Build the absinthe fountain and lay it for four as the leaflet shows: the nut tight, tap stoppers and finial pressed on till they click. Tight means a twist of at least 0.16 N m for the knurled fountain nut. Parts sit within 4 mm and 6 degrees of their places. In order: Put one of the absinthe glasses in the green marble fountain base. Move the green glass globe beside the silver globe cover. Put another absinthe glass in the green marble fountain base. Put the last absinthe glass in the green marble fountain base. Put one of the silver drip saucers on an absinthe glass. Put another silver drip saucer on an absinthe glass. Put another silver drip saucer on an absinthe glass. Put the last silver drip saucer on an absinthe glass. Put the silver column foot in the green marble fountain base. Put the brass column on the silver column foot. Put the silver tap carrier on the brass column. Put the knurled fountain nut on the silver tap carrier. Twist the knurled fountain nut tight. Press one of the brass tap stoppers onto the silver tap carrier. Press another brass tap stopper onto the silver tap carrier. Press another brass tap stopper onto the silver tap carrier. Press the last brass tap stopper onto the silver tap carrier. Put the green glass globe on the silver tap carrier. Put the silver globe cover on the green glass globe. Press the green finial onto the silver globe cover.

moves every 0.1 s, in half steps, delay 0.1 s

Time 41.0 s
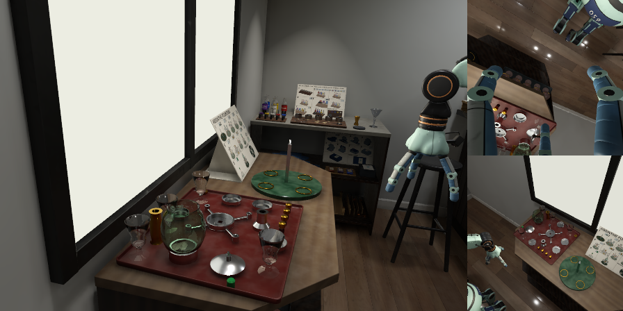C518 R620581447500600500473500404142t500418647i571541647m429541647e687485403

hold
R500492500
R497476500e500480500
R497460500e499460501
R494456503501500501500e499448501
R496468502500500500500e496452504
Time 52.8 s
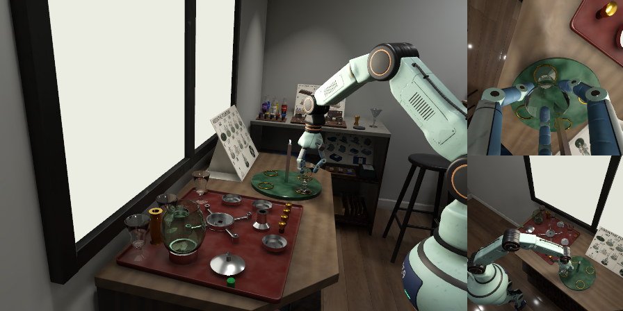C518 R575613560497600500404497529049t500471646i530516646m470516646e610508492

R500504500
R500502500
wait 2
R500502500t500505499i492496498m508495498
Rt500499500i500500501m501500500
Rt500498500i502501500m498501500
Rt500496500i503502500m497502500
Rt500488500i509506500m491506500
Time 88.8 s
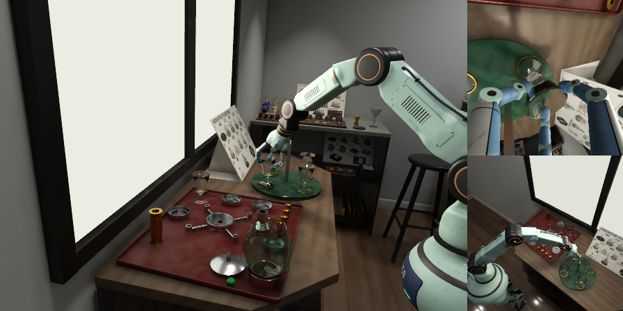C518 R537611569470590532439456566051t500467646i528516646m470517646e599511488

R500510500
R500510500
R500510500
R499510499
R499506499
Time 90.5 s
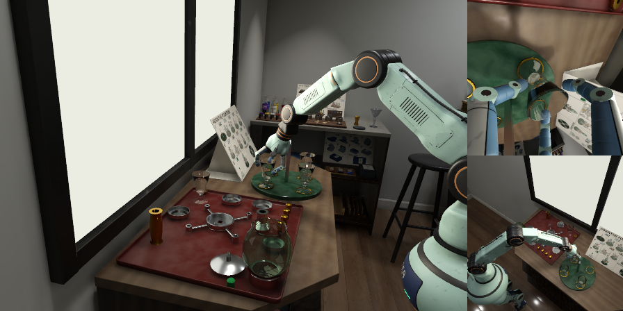C518 R537615569470590532439456566070t500457646i536522646m462522647e599513489

hold
Rt500499500
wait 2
R500468500
R499436499
R490418490499502501500
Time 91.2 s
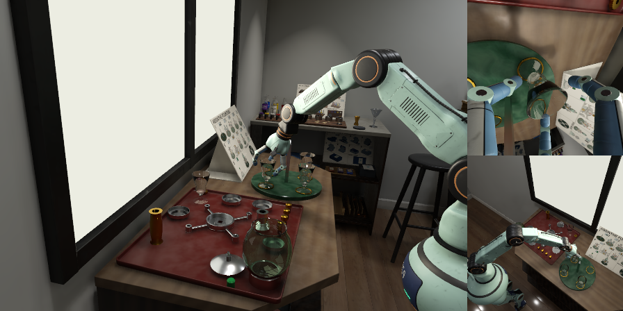C518 R537614569470590532439456566084t500450647i543525647m457525646e599512488

R478418477496504502500
R458428455494506503500
R441446437492510503500
R430462426492512503500
R425472422490512505500
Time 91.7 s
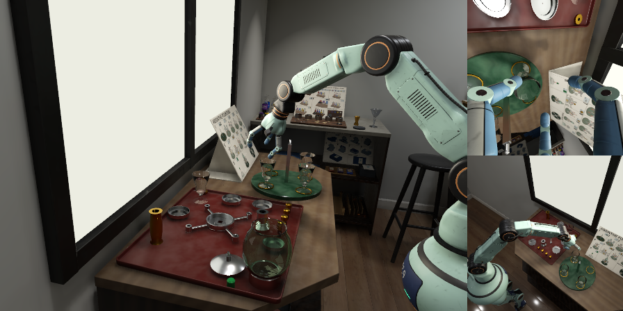C518 R529593560470590530444458571084t500450647i543525647m457525646e599504479

R425482419489512503500
R427488420489512503500
R425492419487514505500
R425494419486514503500
R425496419486514503500
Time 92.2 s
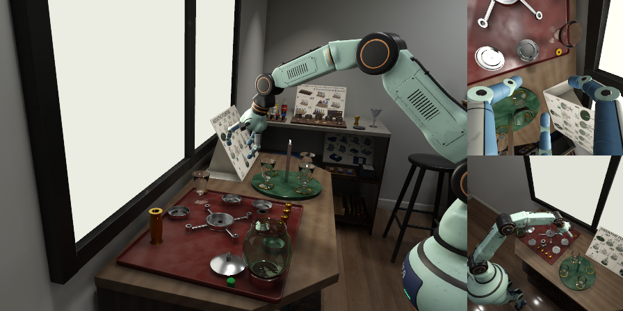C518 R509588538470592525455463581084t500450647i543525647m457525646e592503470

R424496420487514505500
R424498420487514505500
R425500419486512503500
R425502419487512502500
R424506418487512502500
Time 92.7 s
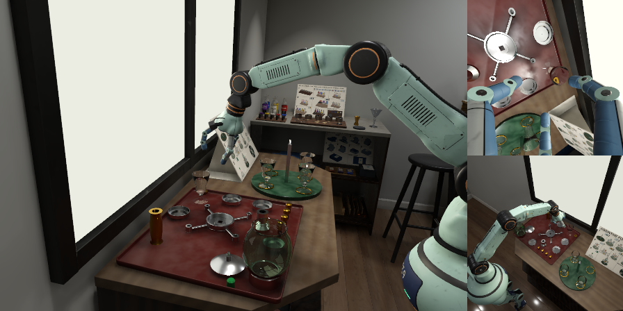C518 R488587515471594517467473590084t500450647i543525647m457525646e581509463

R425512419487512502500
R428518424487512502500
R434524430490510502500
R443530438493508502500
R456534453493504502500
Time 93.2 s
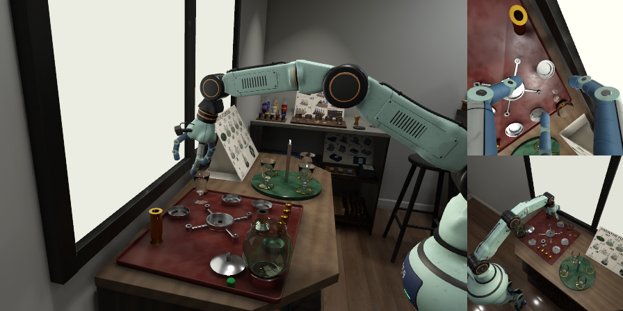C518 R469591494472595510478483596084t500450647i543525647m457525646e568524457

R471534467496502502500
R484522485
hold
hold
hold
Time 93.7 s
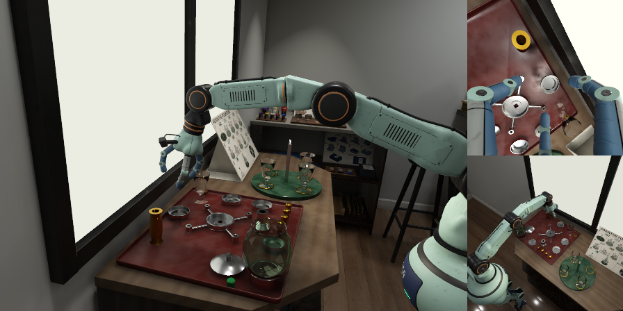C518 R462597486471595508480486597084t500450647i543525647m457525646e563533455

B500499500
B500495500
B500489500
B501483500
B501479500
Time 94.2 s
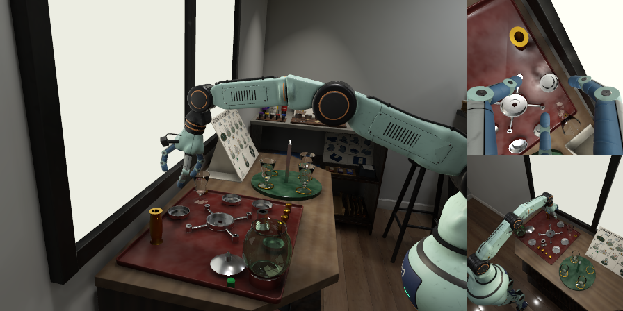C518 R463597489471595508480486597084t500450647i543525647m457525646e563533457

B501474500
B501470500
B501467500
B501466500
B501464500
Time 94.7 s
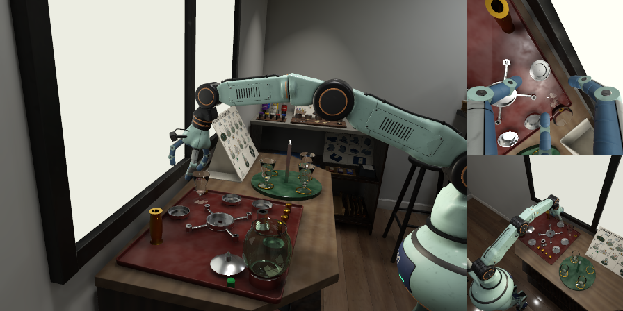C518 R466597504471595508480486597084t500450647i543525647m457525646e567533471

B501464500
B501465500
B501467500
B501469500
R500500497 B501472500
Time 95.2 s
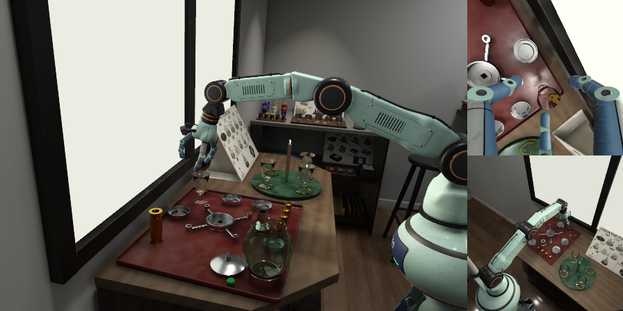C518 R471597523471595508480486597084t500450647i543525647m457525646e572533490

B500475500
B500480500
B500486501
B501491501
hold
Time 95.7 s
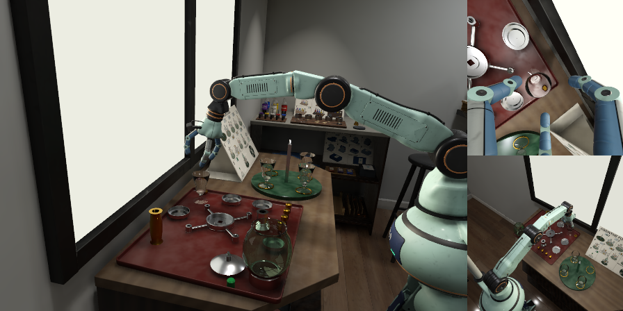C518 R474597533471595508480486597084t500450647i543525647m457525646e575533502

hold
hold
hold
hold
hold
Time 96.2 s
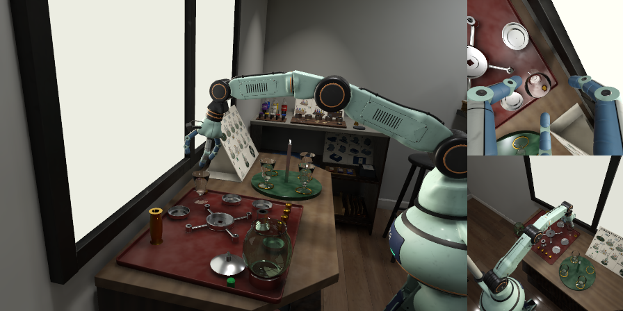C518 R474597533471595508480486597084t500450647i543525647m457525646e575533503

R499516501t500501500i499500500m501500500
R500530503i499499500m502499500
R502534504t500505500i494496500m506496500
R500530503t500501500i499499500m501499500
R499520501
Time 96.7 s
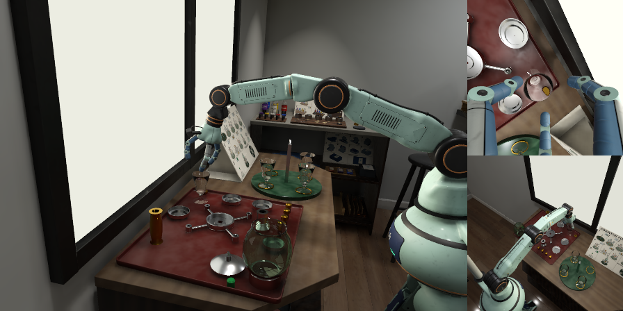C518 R474603534471595508480486597078t500453647i541523647m460523647e574534503

R499510501t500498500
R500504500
hold
hold
R500514500500502500500
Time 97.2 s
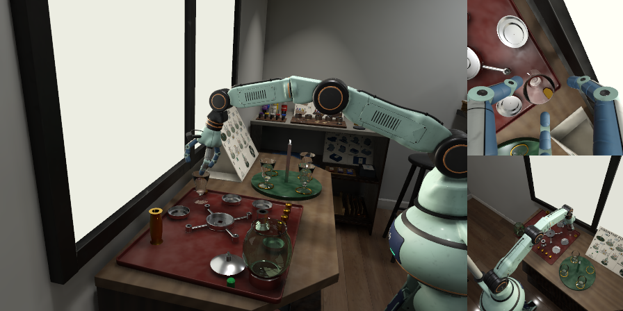C518 R474605534471595508480486597081t500451647i542524647m458524646e574535503

R500530500
R500544500
R500546500t500505500i496498500m504498500
R500540500
R500530500t500505500i496498500m504498500
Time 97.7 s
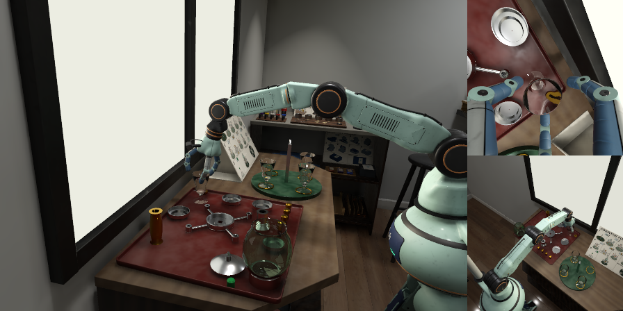C518 R474614534471595508481486597077t500453647i540523647m460523646e573538504

R500518500t500505500i496497500m504498500
Rt500502500i498499500m502499500
Rt500506499i492495499m508495499
Rt500502500i497499500m502499500
Rt500507499i492496499m507496499
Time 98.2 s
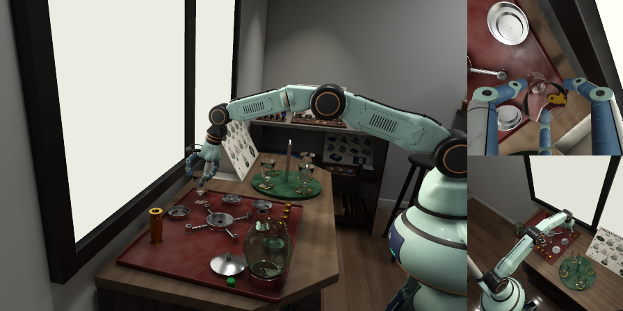C518 R474618534471595508481486597066t500459647i536520647m464521646e573539504

Rt500504500i496498500m504498500
Rt500504500
Rt500504501i497498501m503498501
Rt500504500i496498500m499500500
Rt500505500i496497500
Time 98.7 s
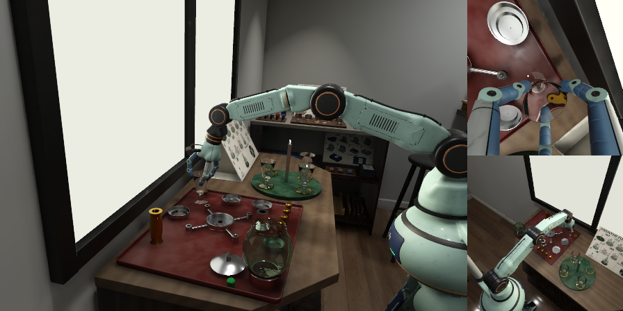C518 R474617534471595508481486597052t500466647i529517647m470517647e573539504

Rt500504499i495497498m506497498
Rt500508497i489493496m513493496
Rt500512495i483490493m519489493
Rt500513496m518490494
Rt500512496
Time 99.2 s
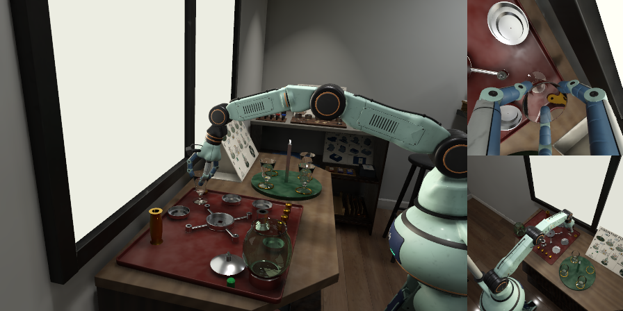C518 R474618534471595508481486597048t500468646i527515646m471516646e573539504

Ri485492494
Rm516491494
hold
R503496500
R507474507
R517450516500502500500
R536440534500504500500
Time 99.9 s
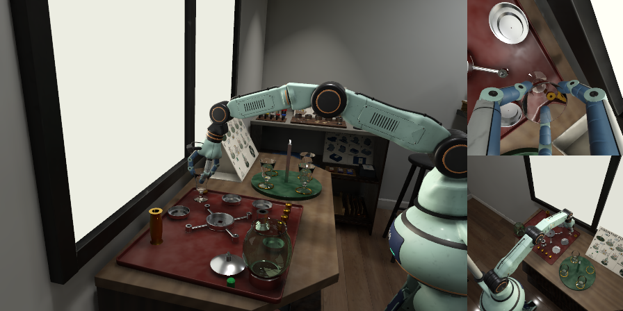C518 R475614535471595508481486597047t500468646i526515646m472516646e573538504

R554442554499504499500
R564452563499506499500
R570464569499506499500
R573474571500506497500
R574480573500506497500
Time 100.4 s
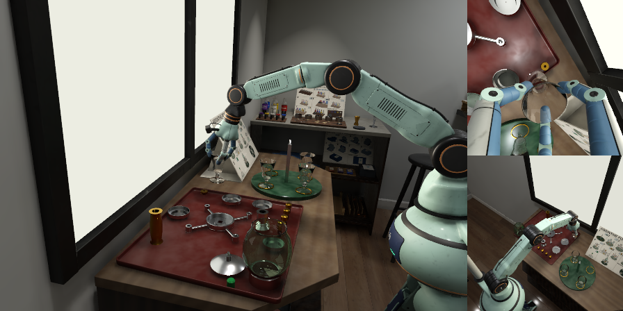C518 R490601551472596509486486598047t500468646i526515646m472516646e583521509

R576486571499508499500
R574490573499508499500
R576494574500508497500
R576496574500508497500i485493495m516490494
R576498574501508499500
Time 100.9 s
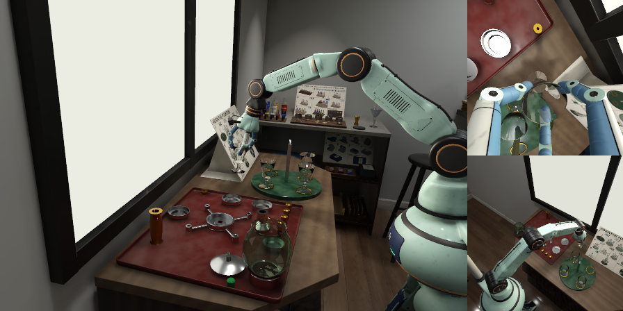C518 R511599571474596510492487599047t500468646i526515646m472516646e594512517

R574500573501506499500
R574506570500506497500
R574510573499508499500
R573516571499508499500
R570522569501506499500
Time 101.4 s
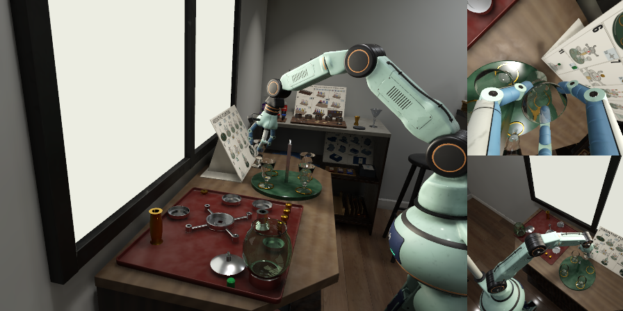C518 R531600591475596512499488599047t500468646i526515646m471516646e603509525

R563528562501504499500
R554534551501504499500
R539536537
R526532525500502500500
R515524514
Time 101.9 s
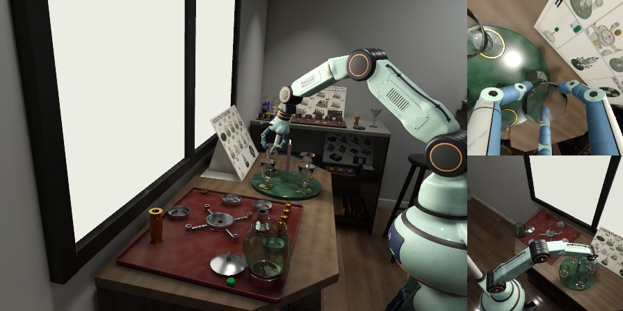C518 R545609605476596513502487599047t500468646i526515646m471516646e609512534

R503512503
hold
hold
hold
R500500500
R499502504500500497500
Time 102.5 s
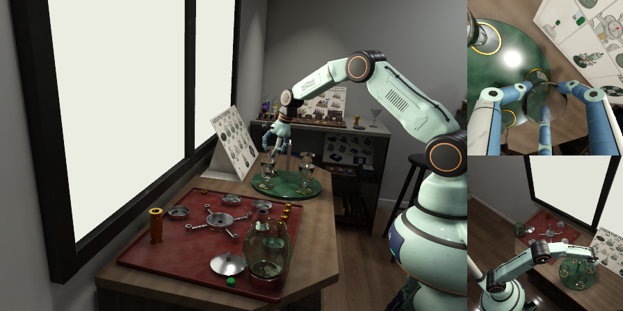C518 R546611606476596513503487599047t500468646i526515646m471516646e609514535

R496504507498500496500
R496506504
R499506501
R500506500
R500508500
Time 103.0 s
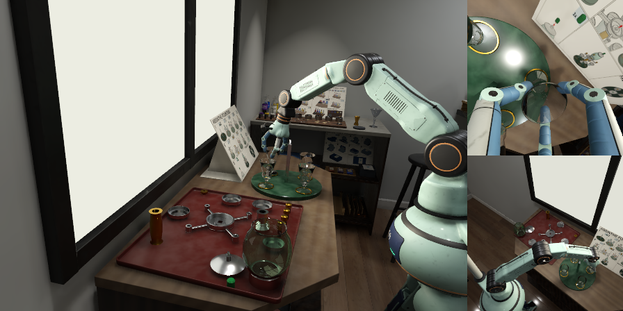C518 R546613607478597512502488599047t500468646i526515646m471516646e608516536

R500508500
R500508500
R500506500
hold
hold
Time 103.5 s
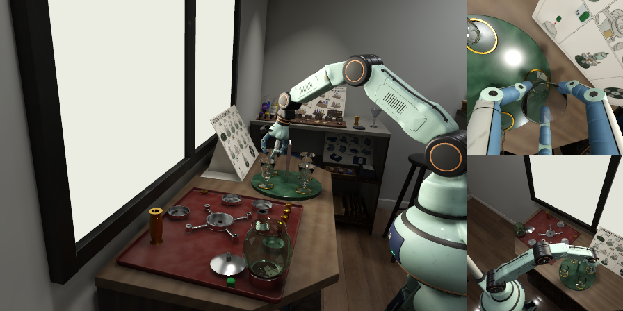C518 R546615607478597512502488599047t500468646i526515646m471516646e607517537

Rt500507498i492496498m509494497
Rt500501500i499500500m501499500
Rt500498500i502501500m498501500
Rt500496500i503502500m497502500
Rt500491500i509505500m492504500
Rt500488500i512506500m490506500
Rt500491500i509505500m493504500
hold
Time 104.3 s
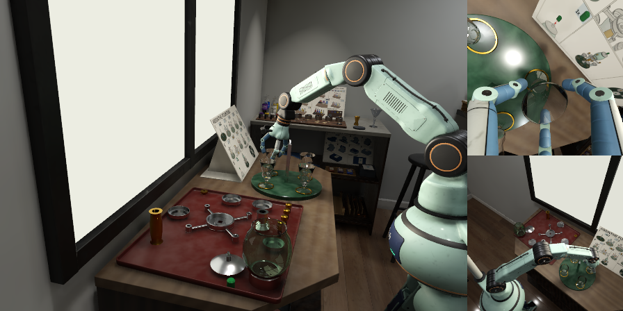C518 R546615607478597512502488599069t500457646i536521646m463521646e607517537

hold
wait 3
R500470500
R500438494
R495424473499498499500
R486426448500496497500
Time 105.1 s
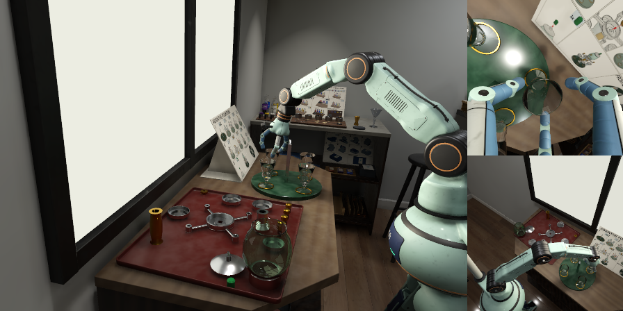C518 R546610607478597512502488599074t500455646i539522646m461522646e608514535

R478438421500496497500
R474454405498494496500
R476470397497494494500
R476480395497494494500
R478490392497492494500
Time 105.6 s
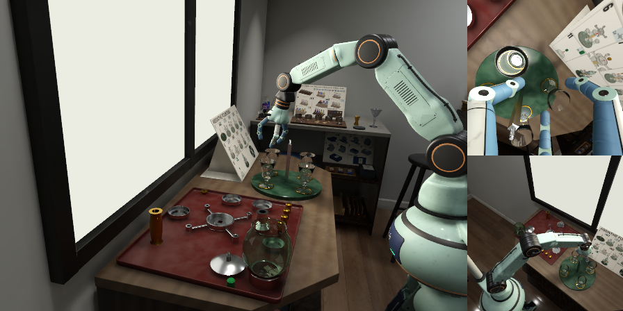C518 R540594585480597511497488599074t500455646i539523646m461522646e610500521

R483496390497492494500
R484502392497492494500
R485506390497492494500
R485508390497492494500
R488510390497492494500
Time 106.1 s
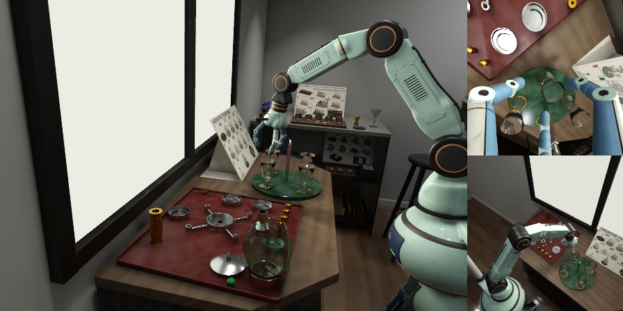C518 R536593555484598508490490599074t500455646i539523646m461522646e610493506

R492514391497492494500
R492518391497492494500
R492520391497492494500
R494522390497490494500t500498500i502501500m498501500
R497524390496490493500
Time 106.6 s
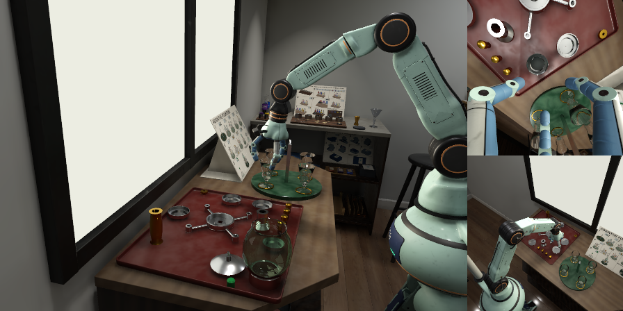C518 R533597525489599506482492598074t500455646i539523646m461522646e609489495

R498528394496492493500t500494500i505503500m495503500
R500532395496492496500
R500534395496492496500t500495500i505503500m495503500
R502540395496494496500
R503546398496494496500
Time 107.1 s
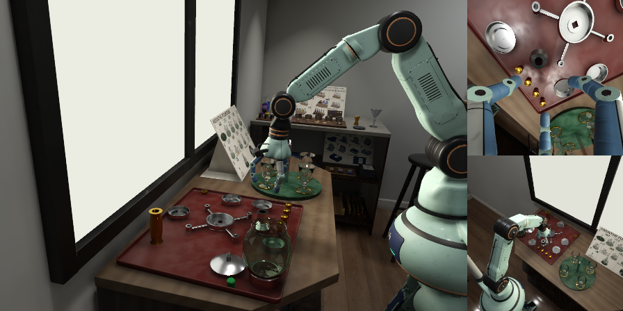C518 R533605496494600503474496596085t500449646i543525646m456525646e606490485

R503550404496492496500
R504554408497492494500
R503558421497494497500
R504558435497496497500
R503554453
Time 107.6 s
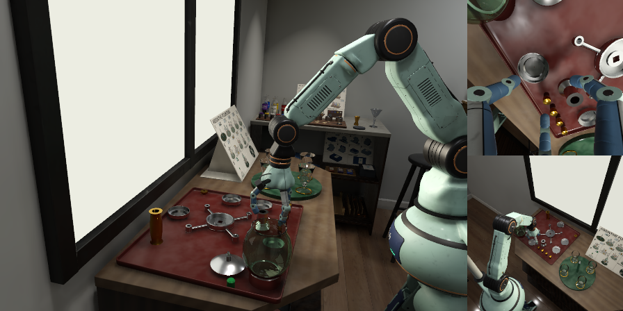C518 R534619470498600501468499595089t500447646i545526646m454526646e597496475

R502546469497498500500
R501530484
R501514496
R500504500
hold
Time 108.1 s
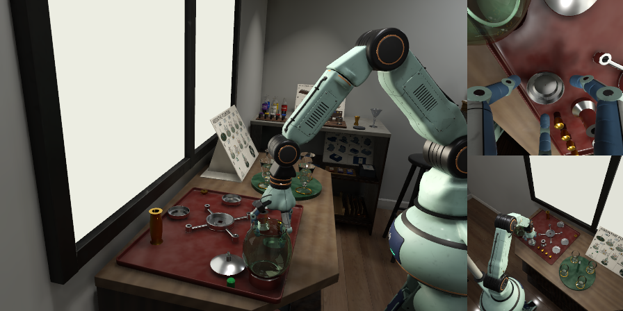C518 R535629462499600500466500594089t500447646i545526646m454526646e592501471

hold
R501514501
R500528503t500506500i495497500m505498500
R500532503501500499500t500504500m505497500
R500526500t500504500
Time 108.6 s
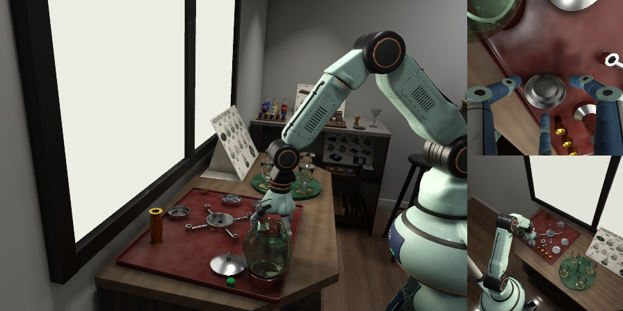C518 R535634463499600499466500594085t500450646i543525646m456525646e590503471

R501516499t500504500i495497500m506497500
Rt500510499i489493499m512493499
Rt500501500i501500500m500500501
R500500500t500504501i497498501m503498501
Rt500503500i496498500m504498500
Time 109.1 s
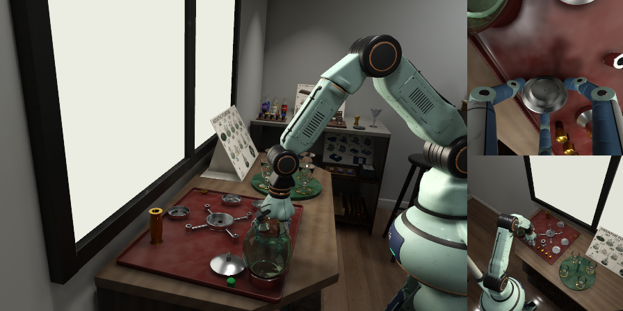C518 R535636463499600500466500594071t500456646i538521646m463521647e588505471

Rt500509499i488493498m512493498
Rt500513497i483490495m517490495
Rt500514497i482490495m518490495
Ri483491495
Rm517491495
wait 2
R502474507
R505446515
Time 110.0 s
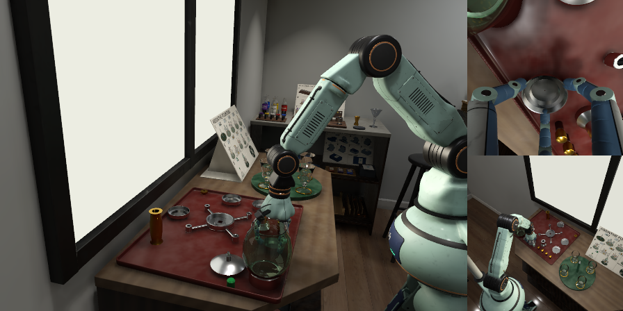C518 R535636463500600500466500594066t500458646i535520646m465520647e588505471

R515428533
R523426552
R528430567
R529436574
R532444580499498499500
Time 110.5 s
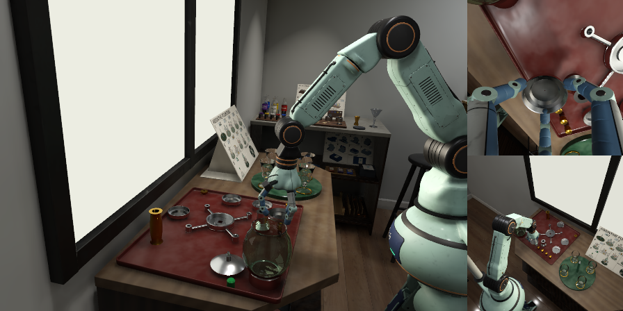C518 R540617475499600500466500594066t500458646i535520646m465520647e600494477

R535450585
R534456587501498499500
R537460587
R535464588
R537466589
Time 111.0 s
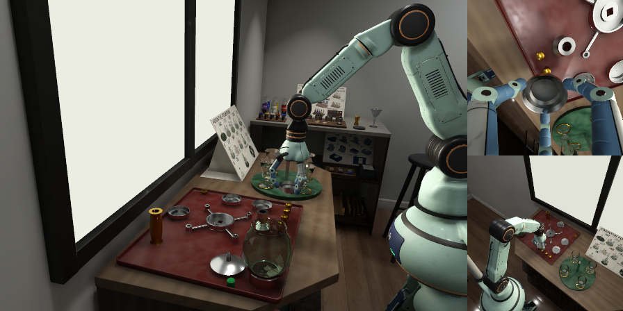C518 R550605499499600499465501594066t500458646i535520646m465520647e613485485

R537470592
R537474592501498499500
R538476594
R538480594
R538484596
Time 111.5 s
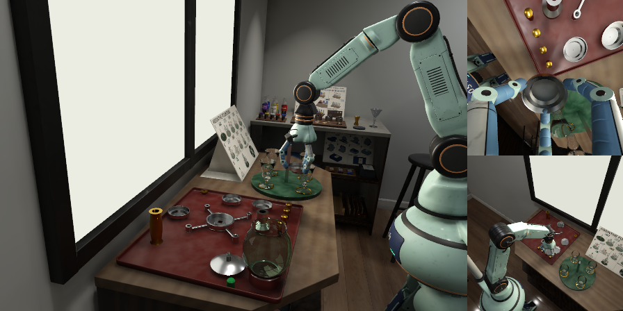C518 R559598521499600499464501593066t500458646i535520646m465520647e622482492

R538490596503498500500
R540498595
R537506592
R534514584i484490496m516490495
R528522570501500499500
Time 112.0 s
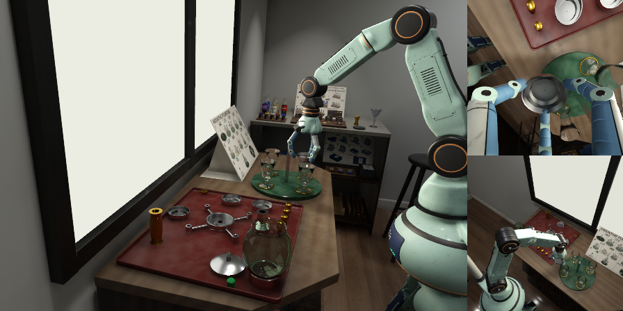C518 R570596549499600499463500593066t500458646i535520646m465520647e624483501

R521528553
R515528536
R508522518
R503512506
R500504500
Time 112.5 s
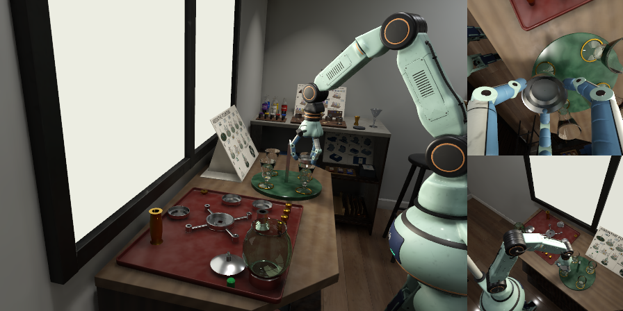C518 R575602560499600499463500593066t500458646i536520646m465520646e622487509

hold
hold
R500502500
R501506501
R502510504
R502512504
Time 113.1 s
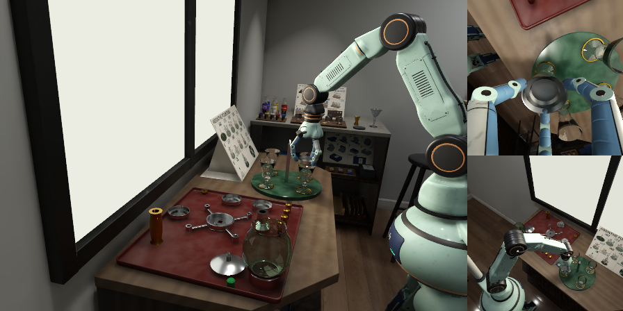C518 R575604560499600500463500593066t500458646i536520646m465520646e622488510

R501510501
R500510500
R500510500
R500510500
R500508500
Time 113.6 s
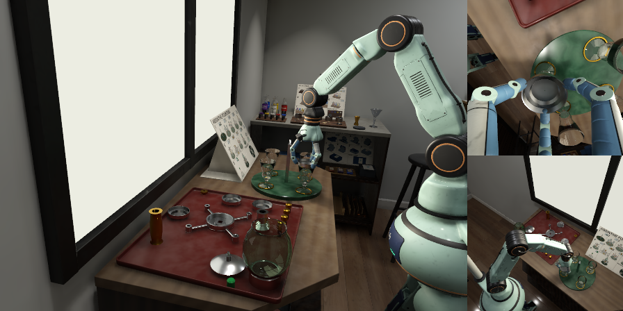C518 R575607561499600500463500593066t500458646i536520646m465520646e620489511

R500506500
R500504500
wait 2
Rt500507499i491494498m509494498
Rt500501500i499499500m501499500
Rt500498500i502501500m498501500
Rt500496500i503502500m497502500
Rt500496500i504502500m496502500
hold
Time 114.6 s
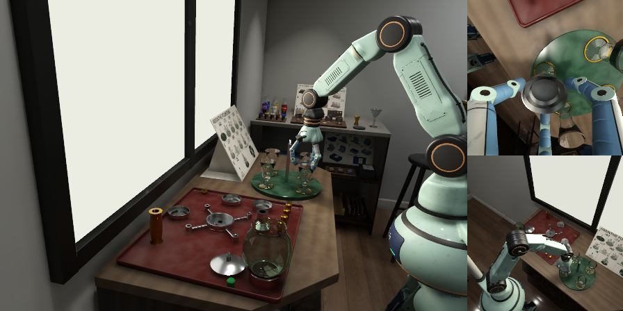C518 R575608561499600500463500593071t500456646i538521646m463521647e620489512

Ri502502500m497502500
hold
hold
hold
R493474493
R483452486500504500500
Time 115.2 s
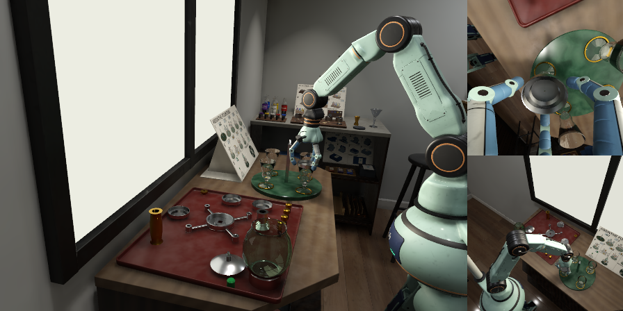C518 R575607561499600500463500593078t500453647i540523646m459523646e620489512

R459450467500510500500
R439464451499514499500
R425484443500518500500
R420502439500520500500t500495500i505503500m496503500
R422520434499522501500
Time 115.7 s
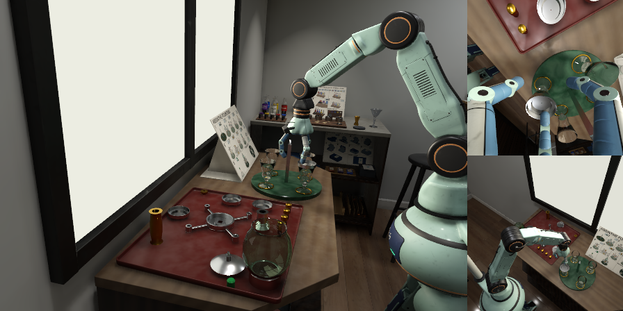C518 R560598549500600500475500597078t500453647i540523646m459523646e619487505

R425534437499522501500t500495500i505503500m496503500
R429548441499524501500
R433558445499524501500
R439566448499522501500m499500500
R446570452499520501500
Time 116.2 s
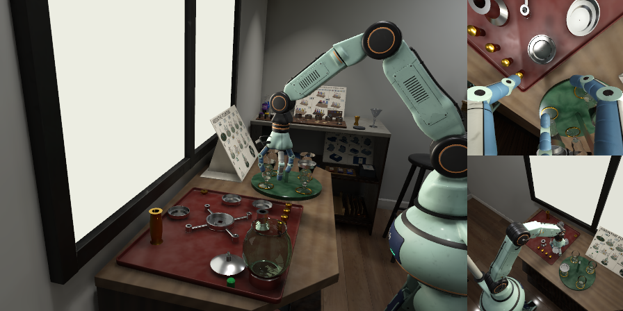C518 R541610533500600499496501600090t500447647i546527646m455526646e605494502

R456570462501516501500
R467566471501512501500
R475558480499508501500
R485546486499506501500
R493528493
